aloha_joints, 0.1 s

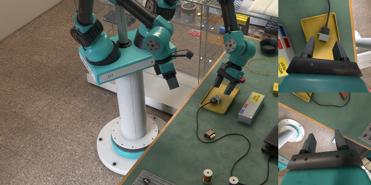R joints -24 31 102 -25 37 -32, 647 -64 179, 30 18 -94, 91 -34 22, 56. L joints -3 40 91 21 44 -93, 664 171 58, 11 -57 -82, -98 -18 -1, 54. Camera 1705 -646 1183, -70 29 -66, 43 90 -6
[-0.049, 0.696, 1.592, 0.369, 0.759, -1.621, 0.58, -0.416, 0.546, 1.783, -0.441, 0.640, -0.552, 0.59]

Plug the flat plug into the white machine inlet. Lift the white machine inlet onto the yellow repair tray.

[-0.054, 0.608, 1.638, 0.353, 0.798, -1.596, 0.58, -0.416, 0.546, 1.783, -0.441, 0.640, -0.552, 0.59]
